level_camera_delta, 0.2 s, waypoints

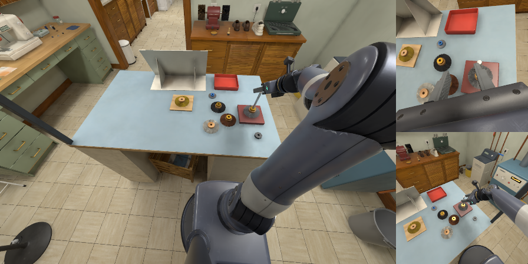R 305 415 528, -23 71 67, 95 1 31, 48. Base. Head 4 56. Camera 1492, 0 83 56, 100 0 0

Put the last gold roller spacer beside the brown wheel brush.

R533524501500500500500 B500501500 E496495
